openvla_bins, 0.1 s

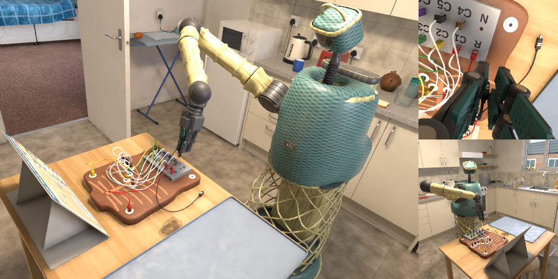R -101 31 1199, -29 90 32, 73 42 -54, 11. Base. Camera 846, 12 -85 -51

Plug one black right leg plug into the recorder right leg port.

127 131 140 127 127 128 0 128 128 128
